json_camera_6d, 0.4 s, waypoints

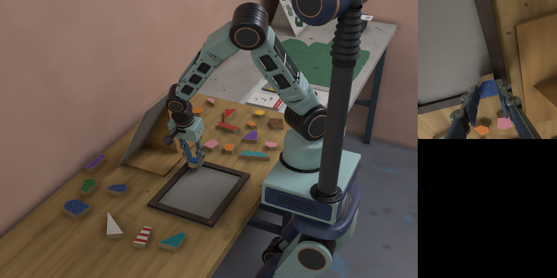R -48 62 1828, 15 65 74, -89 -24 39, 32. Base. Camera 1086, -1 -84 -54
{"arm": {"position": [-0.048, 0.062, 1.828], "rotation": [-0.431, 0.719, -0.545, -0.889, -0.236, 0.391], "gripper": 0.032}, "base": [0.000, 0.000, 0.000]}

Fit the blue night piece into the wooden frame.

{"arm": {"position": [-0.049, 0.071, 1.838], "rotation": [-0.431, 0.718, -0.546, -0.890, -0.236, 0.391], "gripper": 0.027}, "base": [0.000, 0.000, 0.000]}
